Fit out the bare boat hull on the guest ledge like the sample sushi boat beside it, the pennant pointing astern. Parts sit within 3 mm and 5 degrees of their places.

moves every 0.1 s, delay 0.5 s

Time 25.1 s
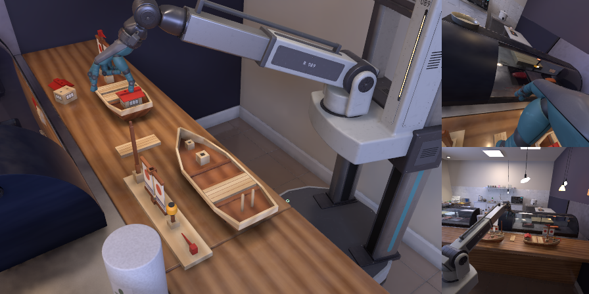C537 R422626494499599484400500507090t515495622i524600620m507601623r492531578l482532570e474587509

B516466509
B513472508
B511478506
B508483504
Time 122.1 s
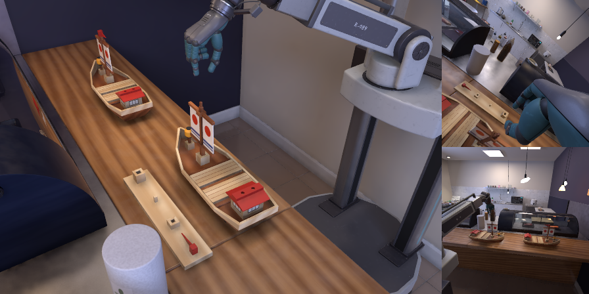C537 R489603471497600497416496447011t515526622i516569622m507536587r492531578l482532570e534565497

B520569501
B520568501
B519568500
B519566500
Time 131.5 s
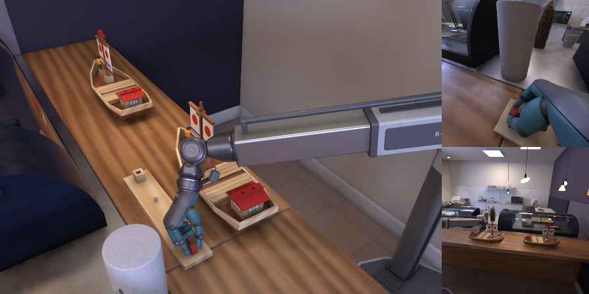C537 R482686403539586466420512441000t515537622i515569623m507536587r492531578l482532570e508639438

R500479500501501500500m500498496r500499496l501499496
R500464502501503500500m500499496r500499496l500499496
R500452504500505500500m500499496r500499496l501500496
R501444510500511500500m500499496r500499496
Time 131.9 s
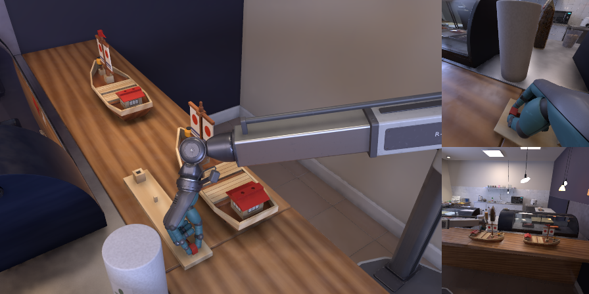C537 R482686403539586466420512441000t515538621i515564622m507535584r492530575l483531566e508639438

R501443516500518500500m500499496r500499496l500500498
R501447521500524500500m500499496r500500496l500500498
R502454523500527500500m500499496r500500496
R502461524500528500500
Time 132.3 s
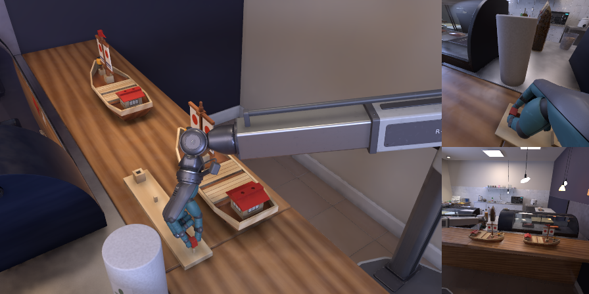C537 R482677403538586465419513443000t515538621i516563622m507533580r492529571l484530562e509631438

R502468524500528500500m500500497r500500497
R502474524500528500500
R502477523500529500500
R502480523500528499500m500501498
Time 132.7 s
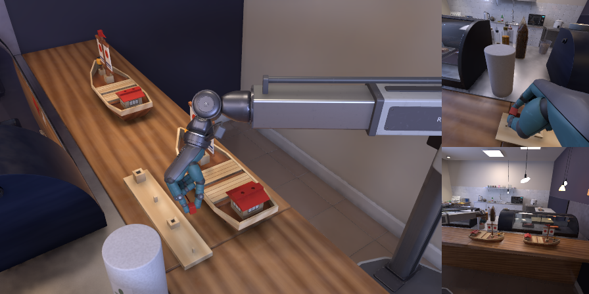C537 R482654409528586457407512464000t515538621i516563622m507532575r492528567l483531558e518610442

R502482522501528499500
R502484522501528500500
R502485522501528500500
R502487522501529500500
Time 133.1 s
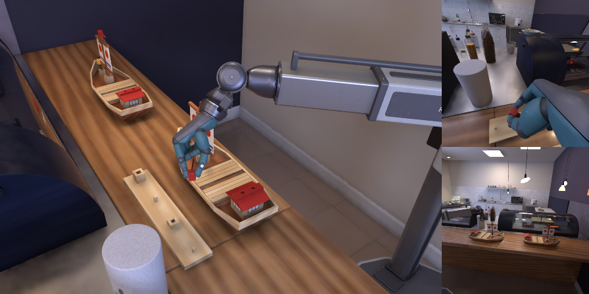C537 R483639419508586449401512505000t515538621i516563622m507532572r492528565l483531556e532598444

R501488522501529499500
R501490521501528499500
R501491521501528499500
R501492521501528500500
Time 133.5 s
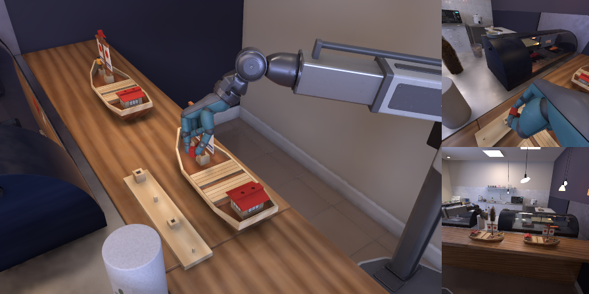C537 R484631430487585450411513545000t515538621i516563622m507533570r492528565l483531556e541591442

R501493521501529500500
R501494521501529499500
R500495521501529499500
R500496521501529499500
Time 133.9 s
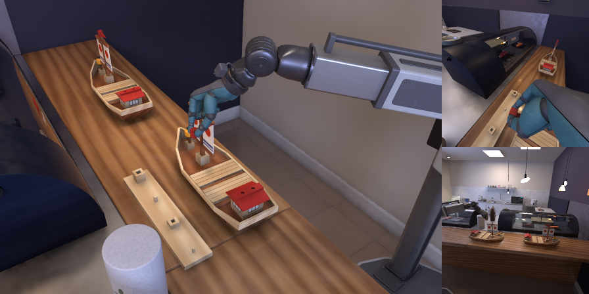C537 R484625440468585459438513577000t515538621i516563622m507533570r492528565l483531556e545586439

R500496521501528499500
R499497521501528499500
R499498521501529498500
R499500520501529498500
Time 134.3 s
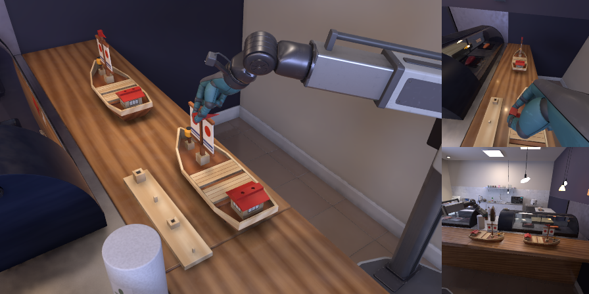C537 R485621450454585476474513596000t515538621i516563622m507533570r492528565l483531556e543583435

R499501521500529499500
R498502521500529499500
R498503521501528499500
R498506519501526499500
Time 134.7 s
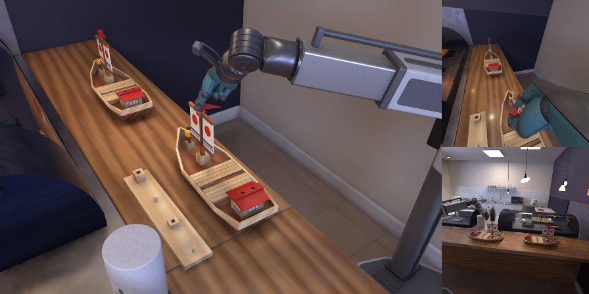C537 R485619460448585497515513598000t515538621i516563622m507533570r492528564l483531556e535581433

R499507517500523499500
R499509512500517499500
R499510508500511499500
R500506503500506499500
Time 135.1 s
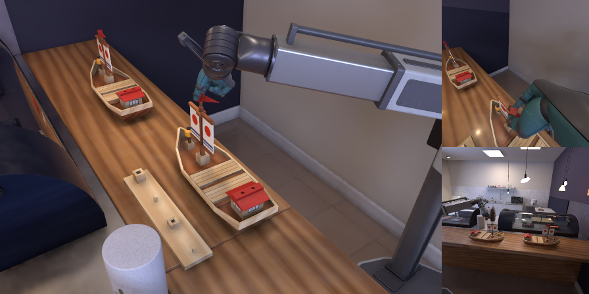C537 R486618470451585518554513583000t515538621i516563622m507533570r492528564l483531556e522580435

R500502500500502500500
R500500499
hold
hold
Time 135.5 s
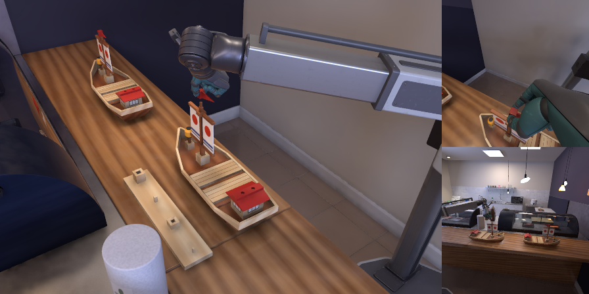C537 R486621478460586533578513561000t515538621i516563622m507533570r492528564l483531556e510582440

R498500498
R497500498500500501500
R498501498500500502500
R499502498
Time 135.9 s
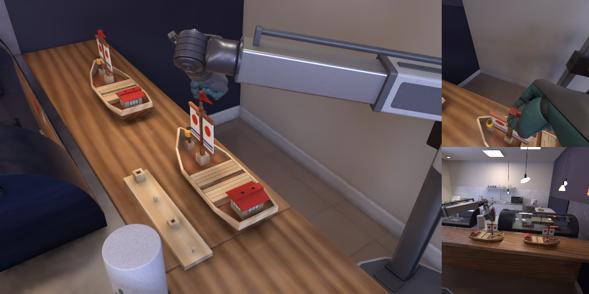C537 R486623479462586535581513557000t515538621i516563622m507533570r492528564l483531556e508584441

R499503499
R500503500
R501503501
R501504500
R500504499
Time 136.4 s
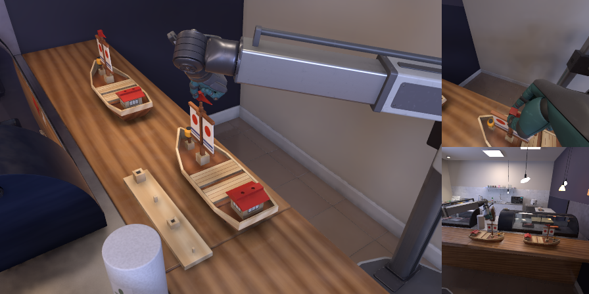C537 R485623479461585535581514557000t515538621i516563622m507533570r492528564l483531556e508584441

R499504498
R499505499
R500506499
R500505499
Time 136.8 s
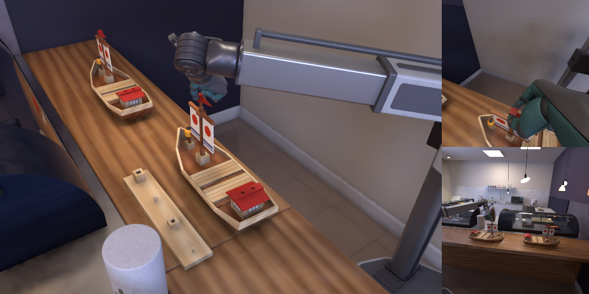C537 R485625479461585535581514557000t515538621i516563622m507533570r492528564l483531556e508585441

R500504499
R499503499
R499503499
hold
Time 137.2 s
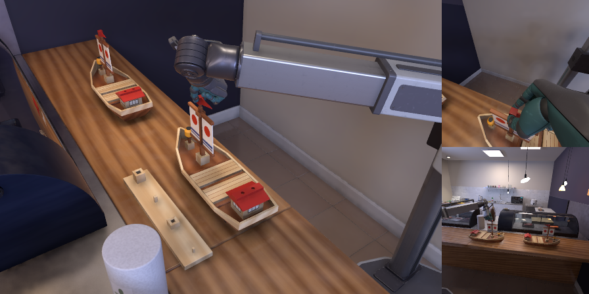C537 R485627479461585535581514557000t515538621i516563622m507533570r492528564l483531556e508587441

hold
hold
hold
hold
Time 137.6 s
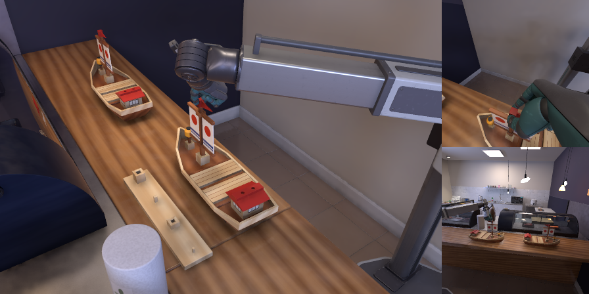C537 R485629479461585535581514557000t515538621i516563622m507533570r492528564l483531556e508588441

Rt502511496
hold
hold
Rt502510496i501491498
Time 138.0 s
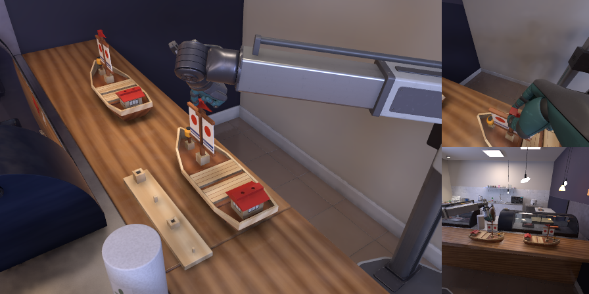C537 R485629479461585535581514557000t515538621i516564622m507533570r492528564l483531556e508589441

R500500500t501505498i501496499r500500499
R500499500t499500500i500499500r500500499
Rt500499500i500501500r499500500
Rt500499500r499500500
Rt500499500r500500499
R500498499t500498500i499501500r500500499
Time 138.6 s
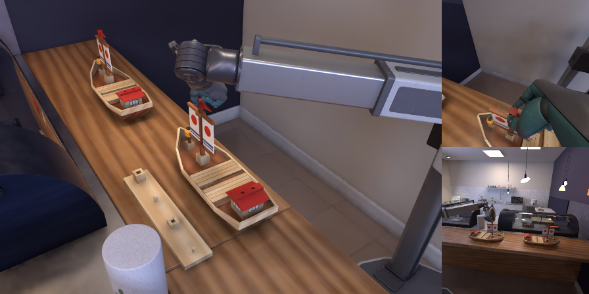C537 R485629479461585535581514557000t515538621i515564622m507533570r492528564l483531556e508589441

R500491499t500494500i499505500m500500502r500500501l500500502
R503482498t500489500i499508500m500500506r500500504l500499505
R516477495t500486500i500510500m500500509r499502508l499501507
R531475491t500486500i500511500m500501507r499502507l500500508
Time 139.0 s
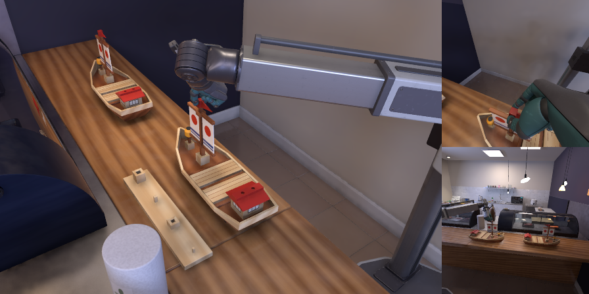C537 R485629479461585535581514557000t515536622i515566623m507533570r492528565l483531556e508589441

R540478489t500487500i500511500m500501504r500501505l499502508
R541483490501501500500t500487500i500512499m500501503r500501503l500501505
R532489492t500488500i500511499m500501503r500501503l500502504
R521493494t500488500i500511498m500501503
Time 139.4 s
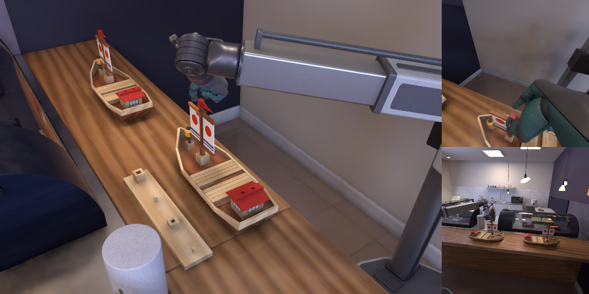C537 R486624479461585535581514557008t515529622i515571623m507533574r492528568l483530559e509585441

R510496496t500488500i500511498m499502506r500501502l500501502
Rt501488500i501511497l500500502
R499500499500500500500t501488500i501510497r500500501
Rt500489500m500501502
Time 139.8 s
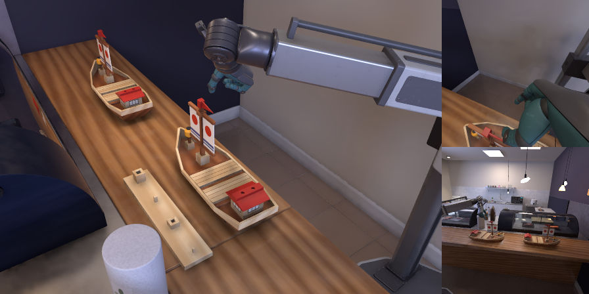C537 R503615475460585536581514557031t515513622i515585623m507534580r492530575l482532567e524578437

Rt500493500i500504499l500500501
hold
hold
hold
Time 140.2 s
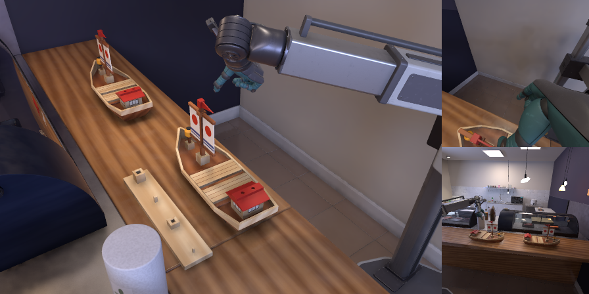C537 R507614473461585536581514556053t515499622i515598620m506536586r492531578l482532569e530576436

hold
hold
hold
hold
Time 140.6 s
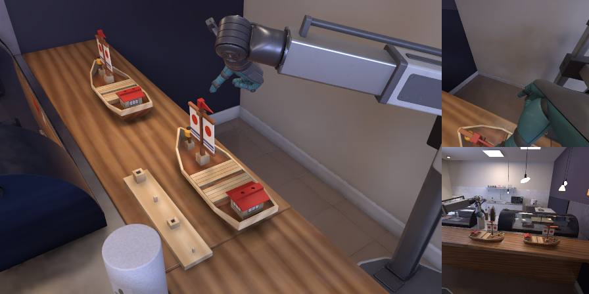C537 R507614473461585536581514556065t515490622i516603619m506536587r492531578l482532570e530576436

hold
hold
hold
hold
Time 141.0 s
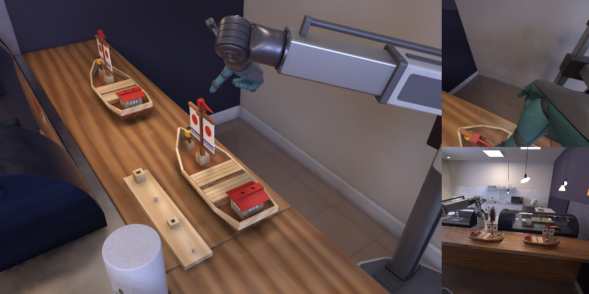C537 R507614473461585536581514556065t515490622i516603619m506536587r492531578l482532570e530576436

done
